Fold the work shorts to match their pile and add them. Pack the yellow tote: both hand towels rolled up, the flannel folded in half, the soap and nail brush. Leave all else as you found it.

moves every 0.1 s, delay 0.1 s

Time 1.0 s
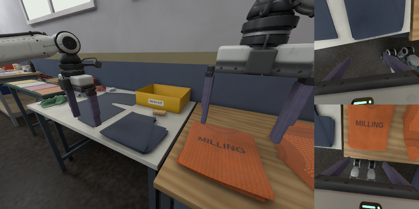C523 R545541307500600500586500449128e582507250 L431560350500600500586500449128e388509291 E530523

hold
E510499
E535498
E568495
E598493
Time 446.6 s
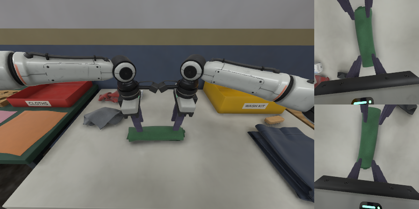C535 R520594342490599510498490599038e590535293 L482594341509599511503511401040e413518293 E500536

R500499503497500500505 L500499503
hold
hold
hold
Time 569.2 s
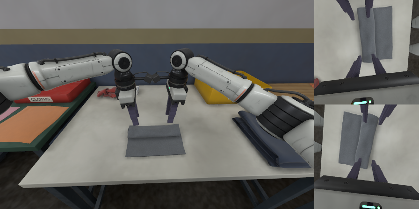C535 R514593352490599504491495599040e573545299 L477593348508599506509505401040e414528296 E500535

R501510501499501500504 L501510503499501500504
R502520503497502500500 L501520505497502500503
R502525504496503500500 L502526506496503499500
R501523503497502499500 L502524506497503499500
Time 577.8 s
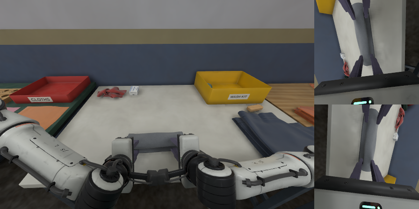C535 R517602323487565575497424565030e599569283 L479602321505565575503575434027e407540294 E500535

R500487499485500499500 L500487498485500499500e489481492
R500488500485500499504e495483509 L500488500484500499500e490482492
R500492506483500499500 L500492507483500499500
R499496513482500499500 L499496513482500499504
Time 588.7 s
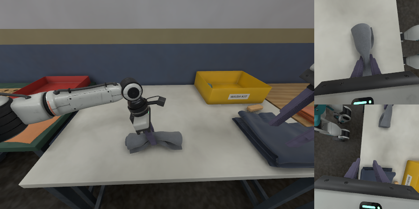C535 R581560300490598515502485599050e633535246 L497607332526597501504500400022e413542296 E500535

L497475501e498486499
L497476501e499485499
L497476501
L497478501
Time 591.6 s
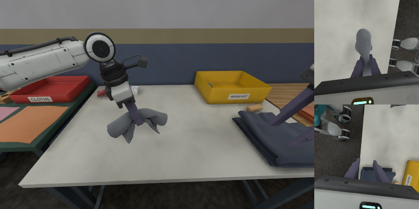C535 R581560300490598515502485599050e633535246 L482576331524597509535500406022e401527290 E500535

L475473497499481500500e487485487
L474473497499481500500
L474472497500481500500
L474472497500481501500
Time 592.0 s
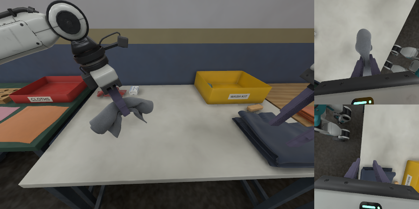C535 R581560300490598515502485599050e633535246 L471564330521596516560500420021e394520283 E500535

L476475497499483501500
L485484498499489500500
hold
hold
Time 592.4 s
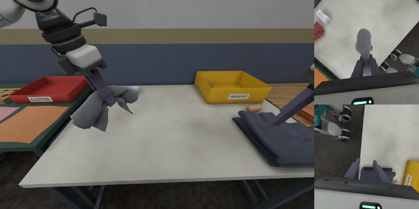C535 R581560300490598515502485599050e633535246 L461554329517597520577500436021e391516279 E500535

hold
hold
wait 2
B501500497
B502500490
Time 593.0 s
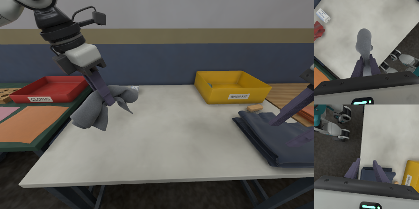C535 R581560300490598515502485599050e633535246 L461554329517597520577500436021e391516279 E500535

B502500481
B503500473
R501500499 B505500465
L501500501 B506500458
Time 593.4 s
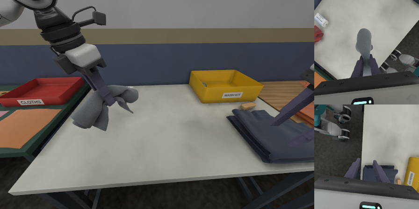C535 R581560300490598515502485599050e633535246 L461554329517597520577500436021e391516279 E500535

B507500451
B508499444
B509499438
B509499432
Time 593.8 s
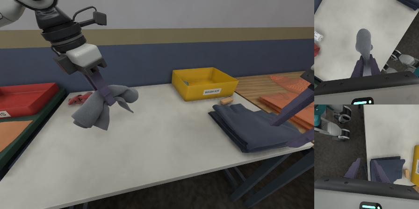C535 R581560300490598515502485599050e633535246 L462554329517597520578499437021e391516279 E500535

L501500500500501500500 B510500428
R501500499 B511500424
B511499422
B511499420
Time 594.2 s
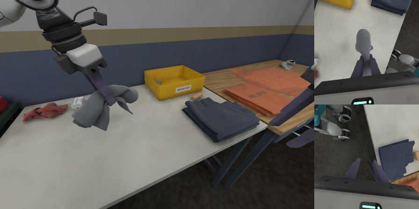C535 R581560299490598515502485599050e633535246 L462554329517597519577499436021e391516279 E500535

B511499418
L500499500501501500500 B511499417
B511499418
B511499420
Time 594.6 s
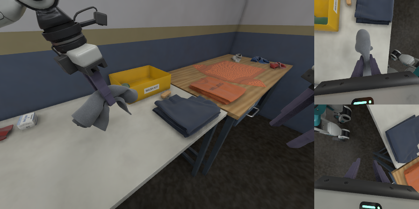C535 R581560299490598515502485599050e633535246 L462554329517597520577500436021e391516279 E500535

B511499422
B511500425
B510500429
B509499434
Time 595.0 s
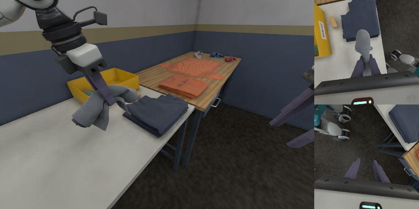C535 R581560299490598515502485599050e633535246 L462554329517597520577500436021e391516279 E500535

B508499440
R500500500 L500500499 B508500446
B507500452
B506500459
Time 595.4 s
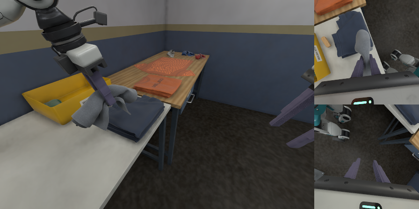C535 R581560299490598515502485599050e633535246 L462554329516597520577500436021e391516279 E500535

R500500500 L500500500500500500500 B505500467
B503500475
L498500500 B502500483
R499500500 B501500491
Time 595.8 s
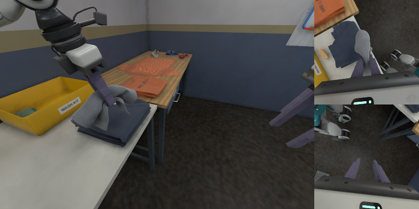C535 R581560299490598515502485599050e633535246 L462554329516597520577500436021e391516279 E500535

R499500501 B505500497
B516500500
B531500501
B545500500
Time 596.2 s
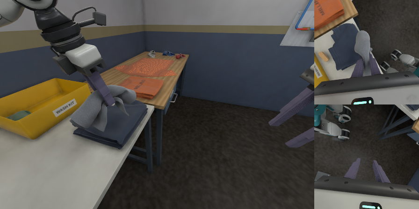C535 R581560300490598516502485599050e633535247 L461554329517597520577500436021e391516280 E500535

L500501502 B554500500
B557500500
B554500500
B547500499
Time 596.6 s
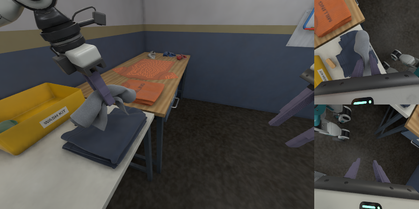C535 R581560300490598515502485599050e633535246 L461554329517597520577500436021e391516279 E500535

L500499499500500500500 B536500499
B521500500
L500499498
hold
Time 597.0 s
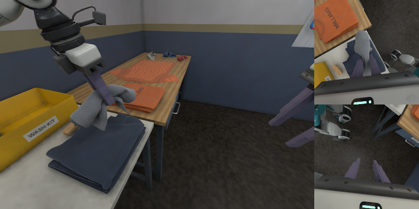C535 R581560300490598515502486599050e633535246 L461554329517597519577500436021e391516278 E500536

hold
hold
hold
hold
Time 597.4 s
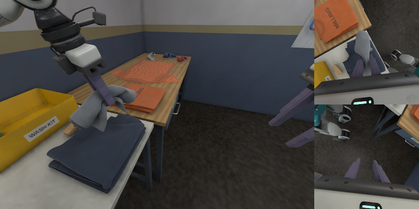C535 R581560300490598515502485599050e633535246 L461554329517597520577500437021e391516279 E500535

hold
hold
E510499
E535497
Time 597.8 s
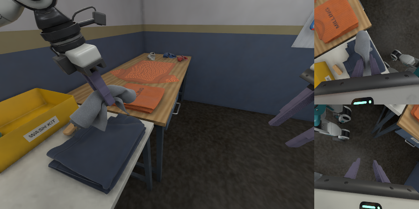C535 R581560300490598515502485599050e633535246 L461554329517597520577500437021e391516279 E500535

E568494
E599491
E618489
E620489
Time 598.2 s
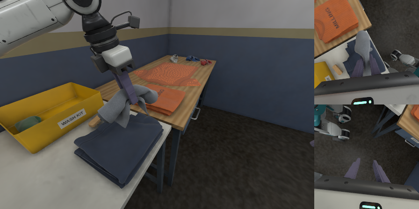C534 R595561279494598517525485596050e634535215 L486555335521597516560500420021e405517303 E513534

E603490
E571493
hold
hold
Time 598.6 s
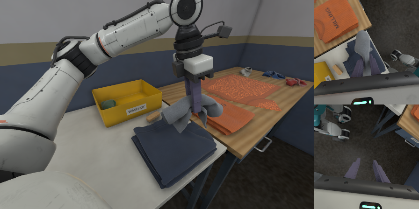C531 R608562230502598518565485575050e614536156 L535556330525597505519500402021e449518336 E540532

hold
hold
hold
hold
L499500502500499500500
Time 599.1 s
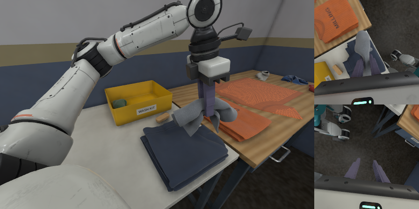C531 R608562224503598518569485571050e610537150 L541556328526597503513500401021e455518339 E543531

L491500512500493500500
L482499524500487500500
L478499529500484500500
L478499529500483500500
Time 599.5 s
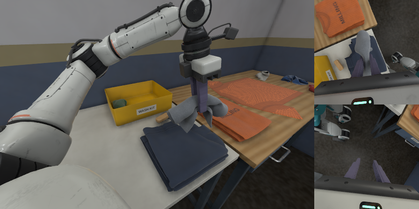C531 R608562224503598518569485571050e610537150 L536555334525597507526500404021e451519339 E543531

L479499529500482500500
L479499529500482501500
L478499529500483501500e485499498
L478499529501483500500
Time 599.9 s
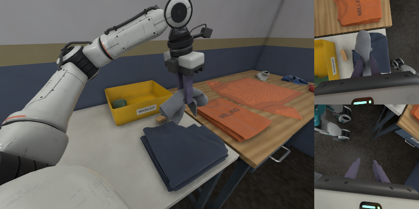C531 R608562224503598518569485571050e610537150 L527555347522597512550499414020e444520339 E543531

L478499529501482500500
L478499529500482500500
L479499529500483500500
L478499529500482501500
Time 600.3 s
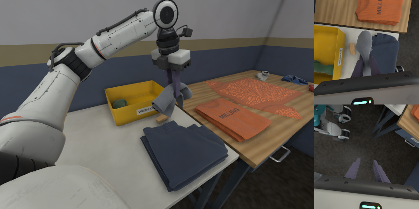C531 R608562224503598518569485571050e610537149 L517555360519597518571499430020e438521338 E543531

L478499528500482501500
L478499528501483500500
L478499528501483500500e494499498
L478499529501482500500e495498498
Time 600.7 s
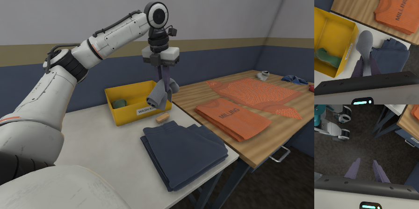C531 R608562224503598518569485571050e610537149 L507555372513597522587500450020e435522338 E543531

L479500530502483500500e497499499
L479502531502483500500e497501499
L480502532502483499500
L480502532503483499500
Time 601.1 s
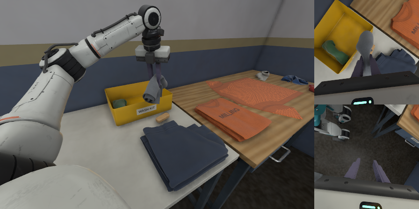C531 R608562224503598518569485571050e610536150 L498555386507596526597500474020e433522338 E543531

L480502532503484499500
L480502532503484499500
L480502531503483500500
L480502531503483500500
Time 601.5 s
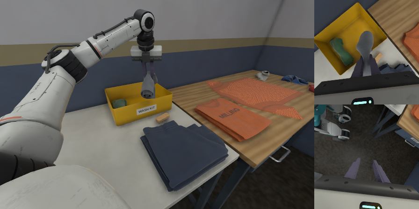C531 R608562224503598518569485571050e610536150 L490556400502595530600499499020e434522338 E543531

L480502532503483499500
L480502532503484499500e511495501
L480502531503484500500
L481501531503483499500
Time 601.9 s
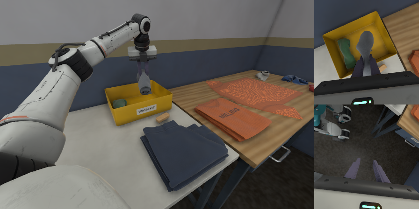C531 R608562224503598518569485571050e610536150 L481557414495594533597497523020e438521339 E543531

L481502531503483499500
L481502529503485500500
L488500518503491500500
hold
